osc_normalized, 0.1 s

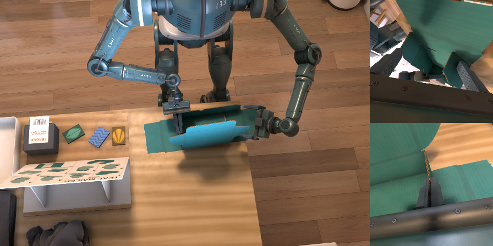R 416 -102 808, 88 6 -48, 6 -100 -1, 3. L 396 173 810, -42 -69 -59, 91 -28 -31, 110. Base. Camera 965 -155 2323, -36 5 -93, 8 100 2

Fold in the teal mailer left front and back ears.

[0.000, 0.000, 0.000, 0.000, 0.000, 0.000, 1.00, -0.033, -0.043, 0.011, 0.000, -0.009, 0.013, -1.00, 0.000, 0.000, 0.000]
